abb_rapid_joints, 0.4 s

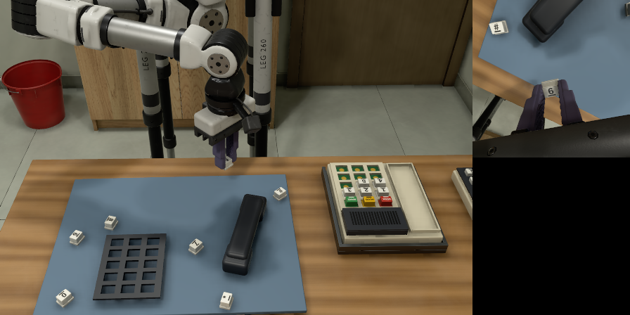R joints 59 106 -82 131 -72 86 29, 584 54 96, -1 -1 -100, 70 -72 0, 19. Torso joints 572. Base. Camera 1336 58 725, -77 2 -64, 2 100 0
MoveAbsJ [59.0,105.9,-81.7,131.3,-72.4,86.3,28.5], vmax, fine, tool0;
g_MoveTo 19.3;
Set_torso [572.4];
Set_base [0.0,0.0,0.0];

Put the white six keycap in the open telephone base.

MoveAbsJ [36.9,108.0,-85.4,122.5,-72.1,84.5,63.9], vmax, fine, tool0;
g_MoveTo 15.3;
Set_base [-0.2,0.1,0.0];
